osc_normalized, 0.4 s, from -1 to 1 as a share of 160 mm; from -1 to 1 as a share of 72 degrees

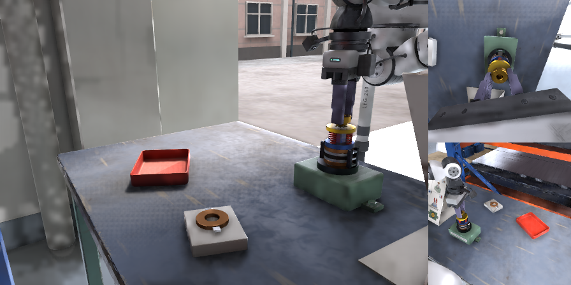R 633 30 161, 0 0 -100, -100 1 0, 32. Base. Camera 1257 249 311, -72 -63 -30, -65 76 -3

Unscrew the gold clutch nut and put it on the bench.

[0.000, 0.000, 0.000, 0.002, -0.001, 0.258, 0.14, 0.000, 0.000, 0.000]
